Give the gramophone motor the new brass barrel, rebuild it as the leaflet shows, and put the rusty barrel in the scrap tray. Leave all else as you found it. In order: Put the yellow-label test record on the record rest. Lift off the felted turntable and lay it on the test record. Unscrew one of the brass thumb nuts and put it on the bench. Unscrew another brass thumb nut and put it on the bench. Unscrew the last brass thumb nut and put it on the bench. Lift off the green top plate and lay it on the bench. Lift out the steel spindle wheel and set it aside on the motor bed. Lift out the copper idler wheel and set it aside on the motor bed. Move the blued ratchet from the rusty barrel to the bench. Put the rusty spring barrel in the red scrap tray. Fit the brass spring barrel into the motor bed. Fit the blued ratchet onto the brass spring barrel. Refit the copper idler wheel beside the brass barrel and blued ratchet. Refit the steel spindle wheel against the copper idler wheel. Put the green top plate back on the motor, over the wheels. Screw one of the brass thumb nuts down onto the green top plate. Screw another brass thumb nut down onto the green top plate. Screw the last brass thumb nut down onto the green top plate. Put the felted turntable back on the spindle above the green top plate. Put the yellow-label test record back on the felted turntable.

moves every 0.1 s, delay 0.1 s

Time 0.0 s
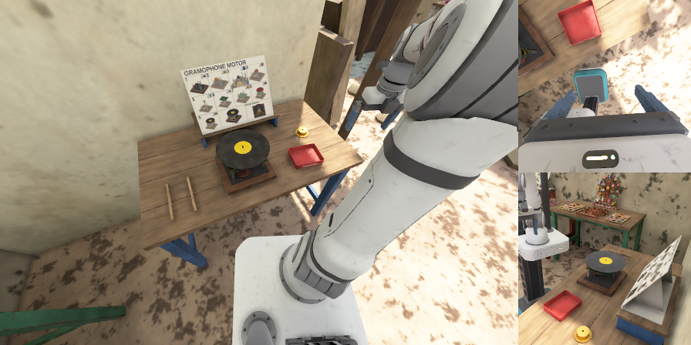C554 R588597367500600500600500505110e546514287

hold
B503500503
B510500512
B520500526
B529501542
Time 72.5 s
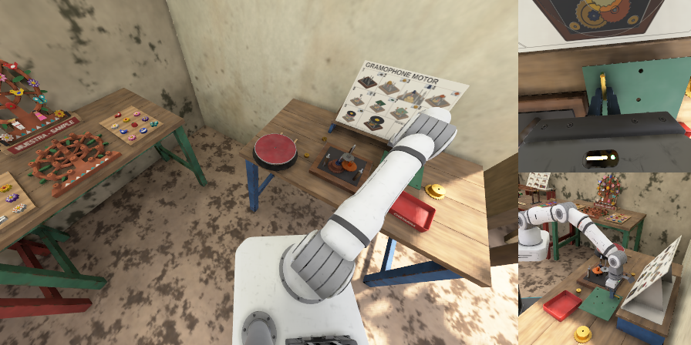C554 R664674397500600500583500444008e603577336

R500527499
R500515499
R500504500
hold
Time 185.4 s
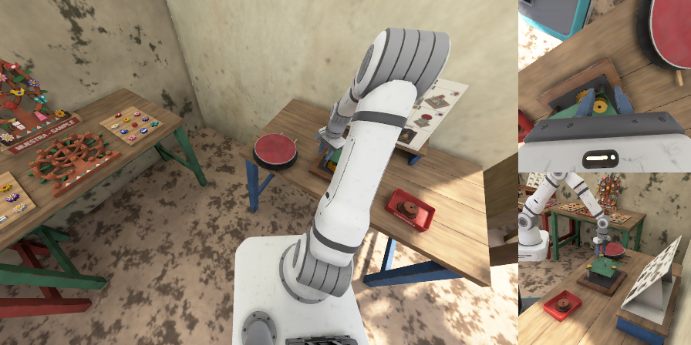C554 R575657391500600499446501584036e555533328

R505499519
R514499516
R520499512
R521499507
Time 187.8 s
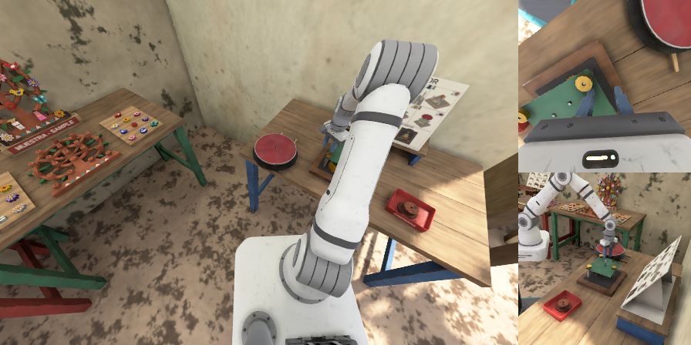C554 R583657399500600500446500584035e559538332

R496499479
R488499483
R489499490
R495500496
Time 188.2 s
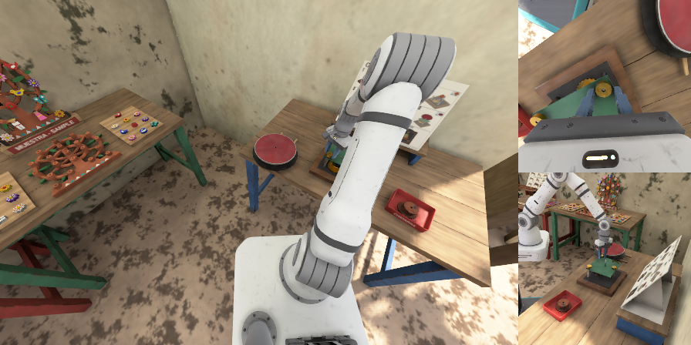C554 R584657392500600500446500584035e559534328

hold
hold
R500500500500500500465
R500500500
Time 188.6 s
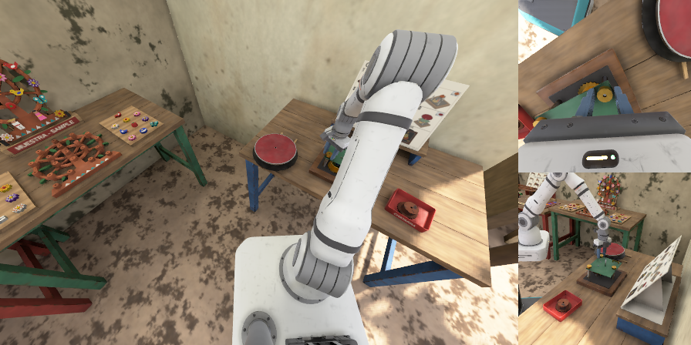C554 R582657390500600500446500584035e558534327

hold
hold
hold
hold
R500499500500504500500
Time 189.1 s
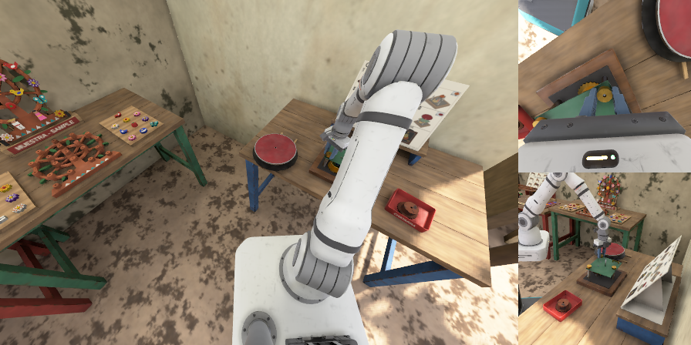C554 R582657390500600500446500584027e558534327

R500499500500523500500
R500499500500544500500
R500499500500556500500
R500499500500558500500
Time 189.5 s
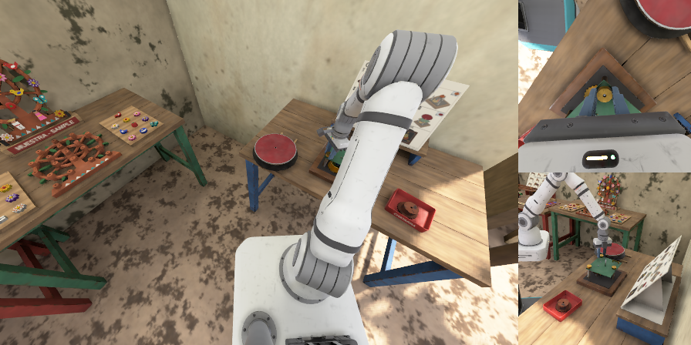C554 R582657390500600500474500597027e558534327

R500499500500558500500
R500499500500558500500
R500499500500558500500
R500499500499558500500
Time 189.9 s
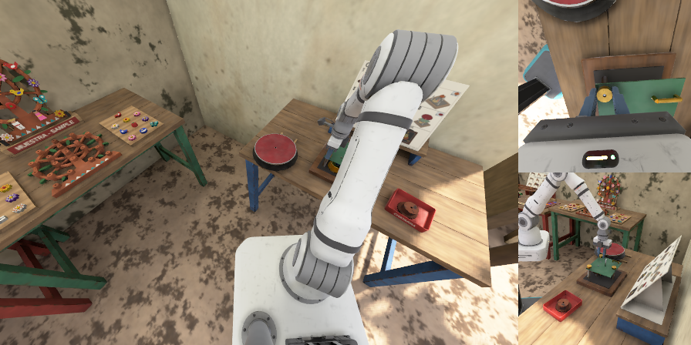C554 R582657390500600500562500578027e558534327

R500499500499558500500
R500499500499558500500
R500499500500559500500
R500499500500559500500
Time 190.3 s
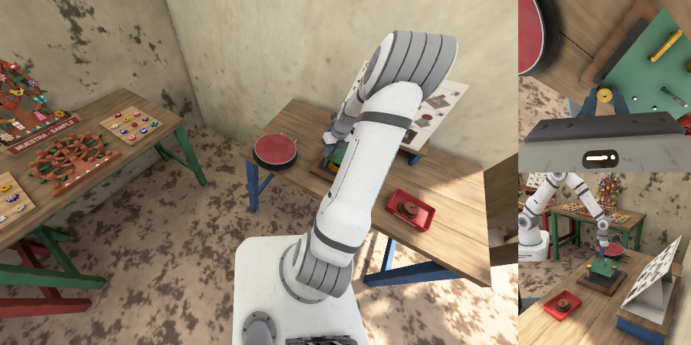C554 R582657390500600500600500507027e558534327

R500499500499558500500
R500499500499558500500
R500499500500559499500
R499499499500559499500
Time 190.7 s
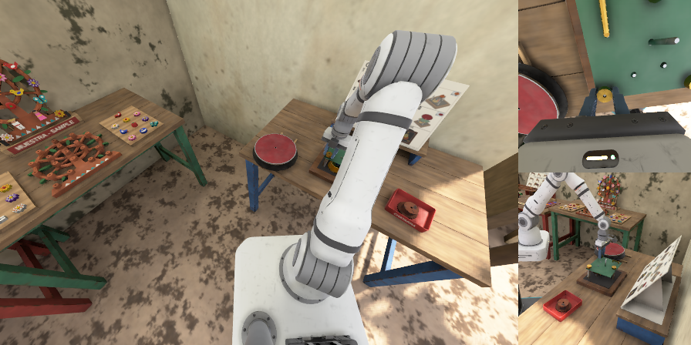C554 R582657390500600500573500431027e558534327

R499499499500560500500
R500499500500560500500
R501499500500560500500
R500500500500559500500
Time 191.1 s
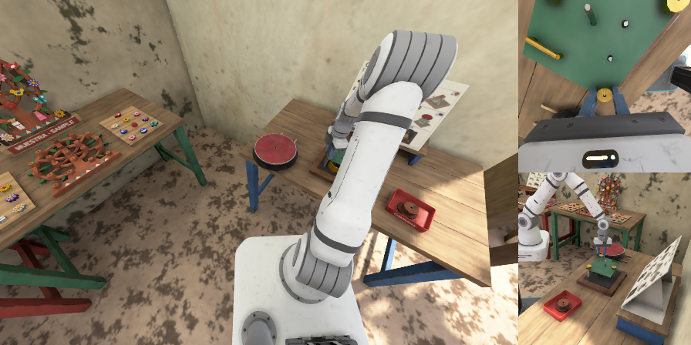C554 R582657390500600500497500400027e558534327

R500500500500559500500
R500500500500560499500
R500500500500560499500
R500500500500559500500
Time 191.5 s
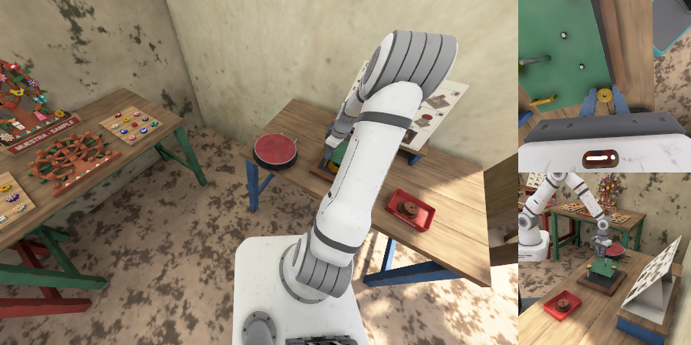C554 R582657390500600500424500435027e558534327

R500500500500560500500
R500499499500556500500
R500498500500537500500
R500496500500515500500
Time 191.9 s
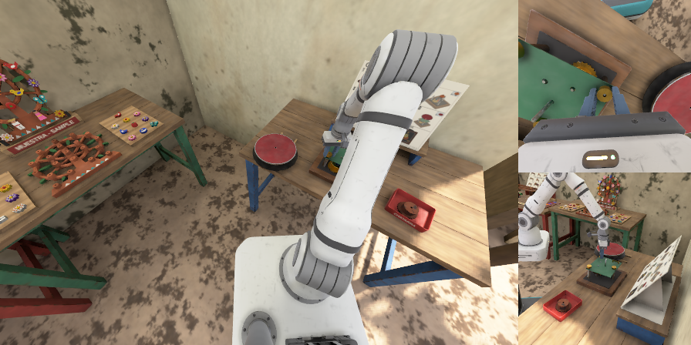C554 R582657390500600500400500507027e558534327

hold
R500496500
hold
hold
R500496500500501500512
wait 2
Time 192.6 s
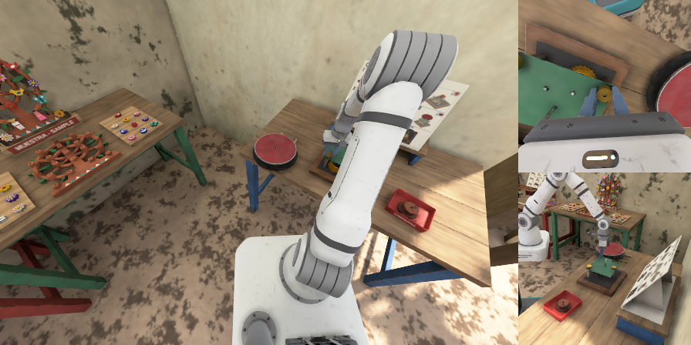C554 R582657390500600500401500513026e558534327

hold
hold
hold
R499494499
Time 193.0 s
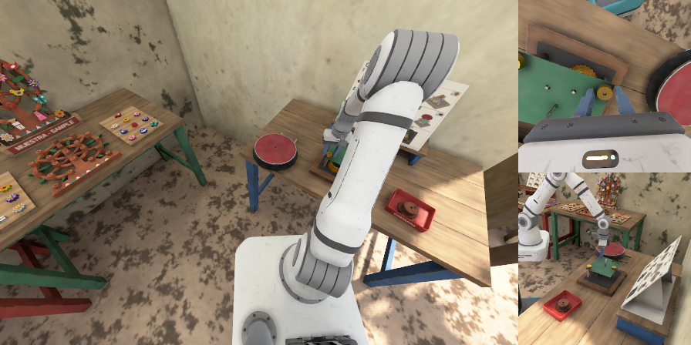C554 R582656390500600500401500513038e558533327

R498483499501500500500
R492479500504499501488
R483487499508498502500
R476498499512497501500
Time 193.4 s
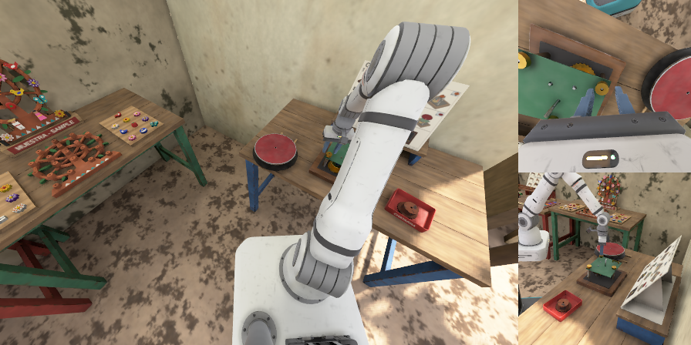C554 R580650390499600504401499512038e557530323

R471506499514496501500
R469509499515496500500
R468511499514496498500
R469510498513496496500
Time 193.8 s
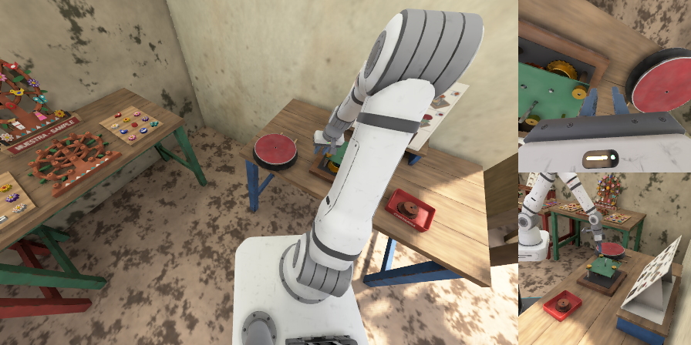C554 R568653389498597523400496507026e552526317

R469511498512495494500
R470510498512495493500
R469510498511494492500
R469510497510494489500
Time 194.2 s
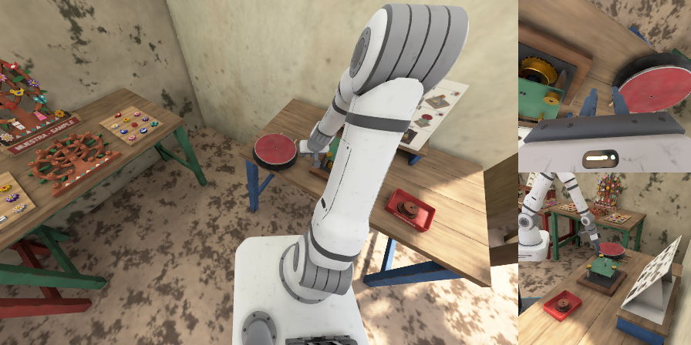C554 R555657388505592540400505500026e545524316

R469510497509493488500
R470510497507493486500
R470510498507492485500
R470510497507491483500
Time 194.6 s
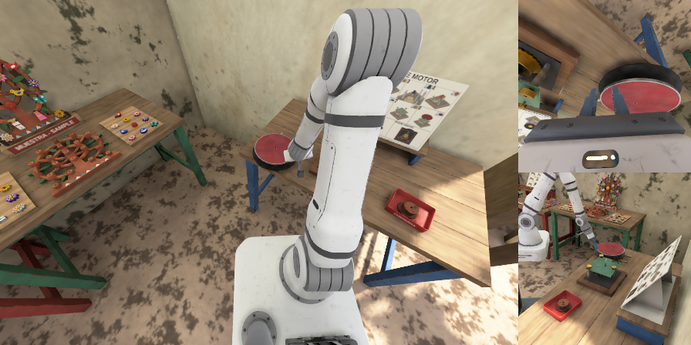C554 R543661387517584551403524492026e536526320

R470509497506490481500
R471509497506490480500
R471510497506490479500
R471509497506490477500
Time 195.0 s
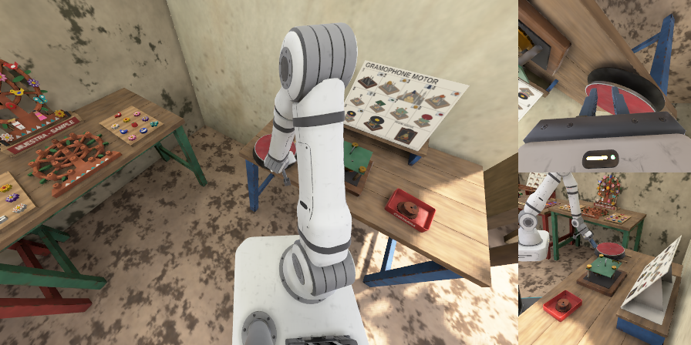C554 R531665386530573562416551482026e522531326

R470508497506491475500
R470508496507491474500
R470508496508492474500
R471507497508493473500
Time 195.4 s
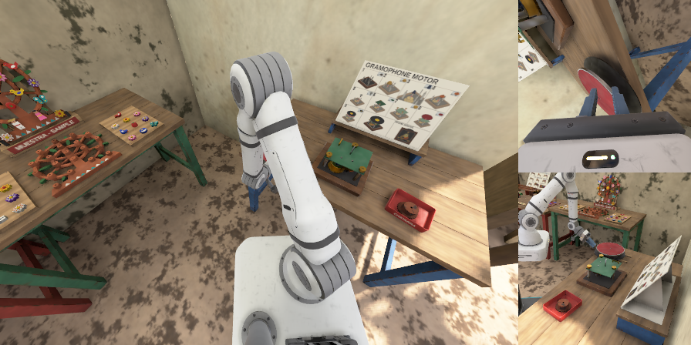C554 R520668384543556571438575478026e501543332

R470507497509494473500
R470506496510496473500
R470506496512498473500
R473505496511499477500
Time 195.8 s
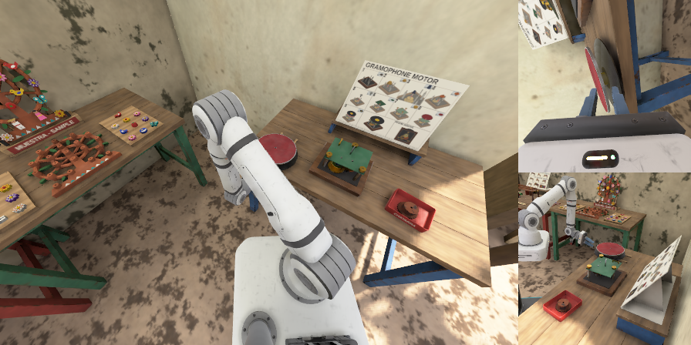C554 R506671383553523581478597488026e478562333

R479504497509500482500
R488501498507501489500
R495501499
hold
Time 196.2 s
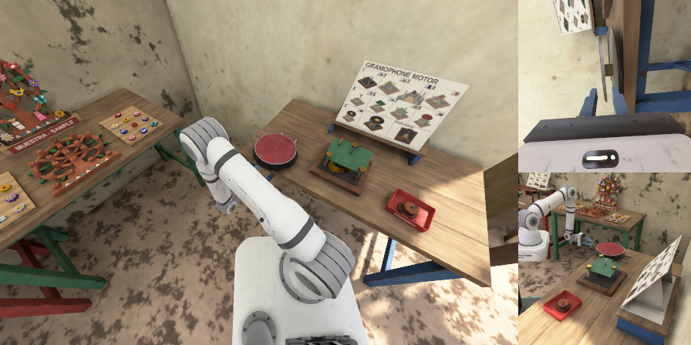C554 R498672381556500583500600500026e466578332

hold
hold
hold
R505499507
R511499516
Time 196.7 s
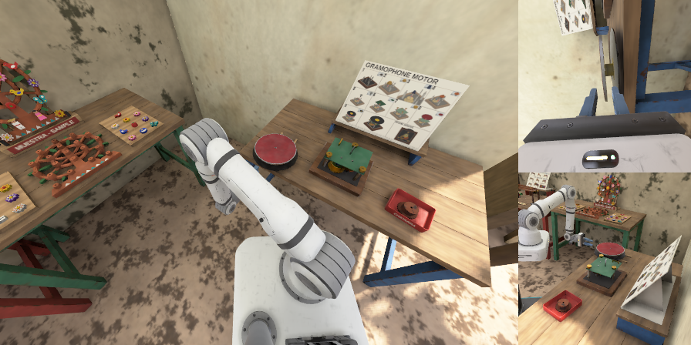C554 R498672381556500583500600500026e466579332

R519500527
R524500533
R526499537
R525499536
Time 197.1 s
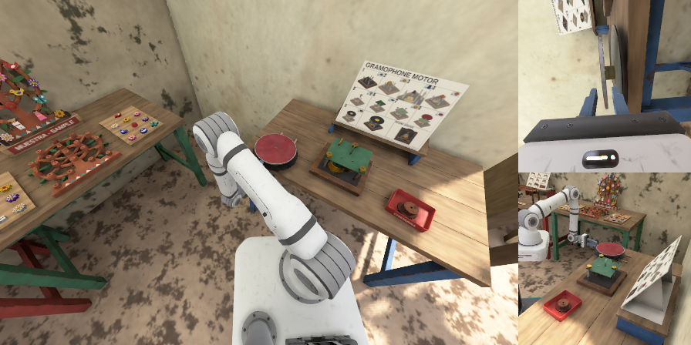C554 R505672391557500582500600500026e474579340

R521500530
R515500521
R507499511500499500500
R503499504
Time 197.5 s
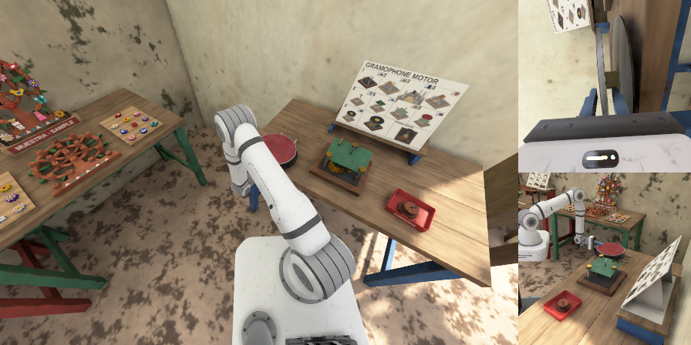C554 R513672404557500582500600500026e484579348

hold
R500500500500500500474
hold
hold
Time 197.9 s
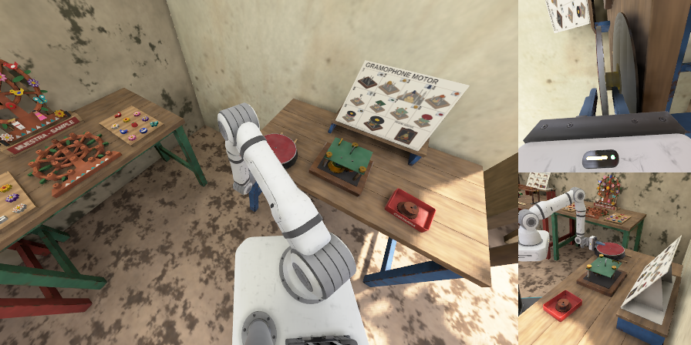C554 R514672405556500583500600500024e486579349

hold
hold
hold
hold
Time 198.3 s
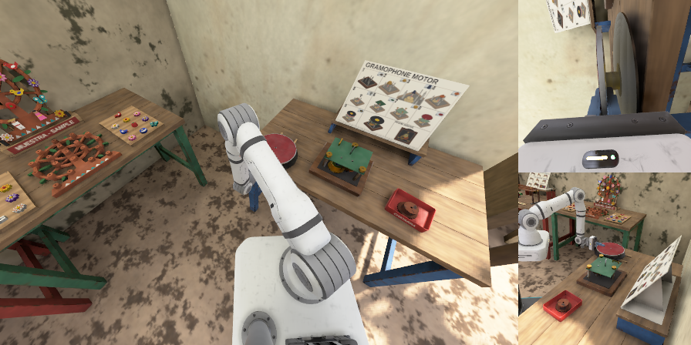C554 R514672405556500583500600500008e486579349

hold
R500499499
R500497499
R500492499500500500500
R500484500
R500472500
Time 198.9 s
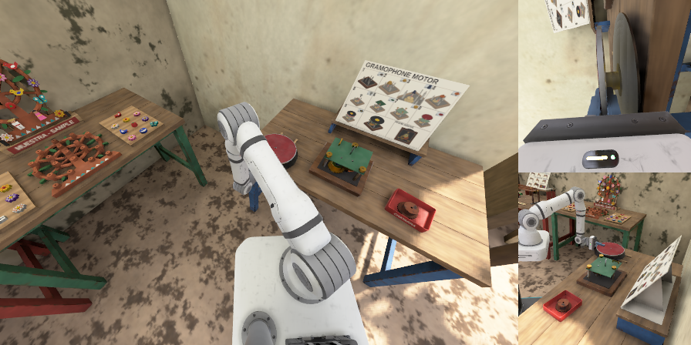C554 R514671404556501583500600499008e486578348

R500464500503500499500
R500467499503500498500
R500475500
R500487500
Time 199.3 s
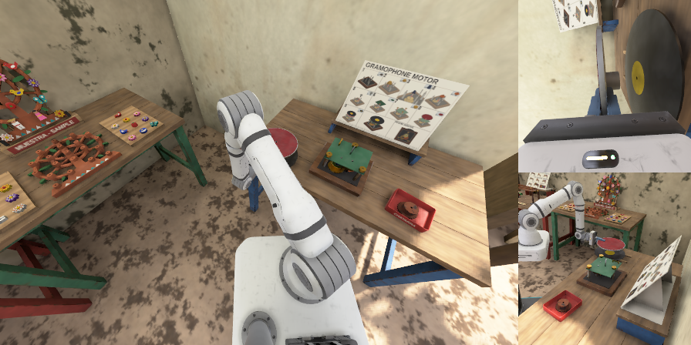C554 R514661405556501583499600499008e488567345

hold
hold
hold
R511495497502502499500
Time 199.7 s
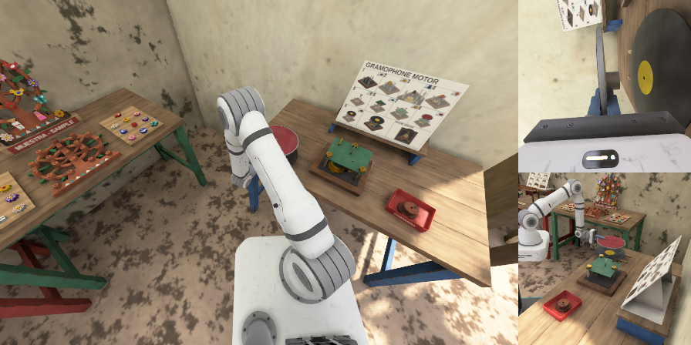C554 R514657405556500583500600500008e489565343

R524491494502504499500
R540486491502506499500
R550483489502508499500
R556481487502509499500
